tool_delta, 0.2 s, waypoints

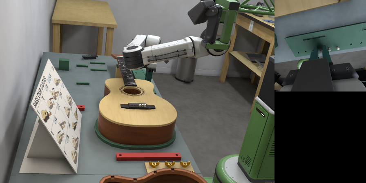R 150 723 1766, 0 100 0, -16 0 99, 18. Base. Camera 1624, 5 41 91, 99 -12 0

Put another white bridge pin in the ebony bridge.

R500499500500500502482 B500500500
